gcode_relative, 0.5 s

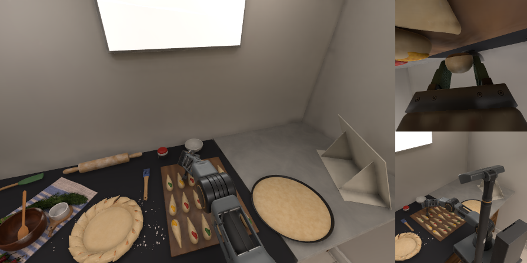R 799 119 58, 74 -18 -64, 24 97 -1, 47. Base. Camera 29 159 739, 84 -8 -54, -9 -100 0

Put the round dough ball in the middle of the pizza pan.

G91 G1 X-62.9 Y-97.0 Z18.3 A0.0 B0.4 C-22.9 S46.0
